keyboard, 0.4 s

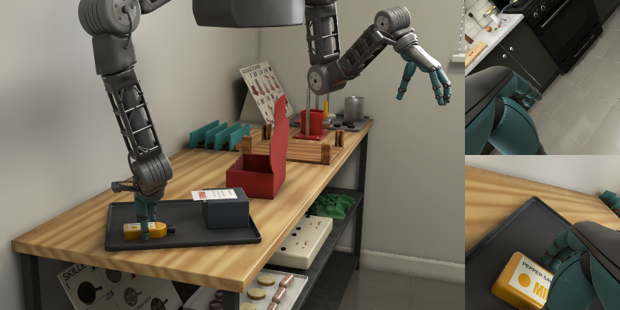R -218 562 1438, -2 99 11, -21 -12 97, 72, tips 15 3 124, 21 90 125, 4 90 125, -13 91 122. L 497 258 1601, 0 100 0, -75 0 66, 96, tips 15 12 123, 21 -106 124, 4 -106 125, -13 -107 122. Base. Camera 589, 0 25 97, 100 -1 0

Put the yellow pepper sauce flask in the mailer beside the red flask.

R> f1 w1 x6 thumb 0 5 0 index 0 -5 0 middle 0 -5 0 ring 0 -5 0
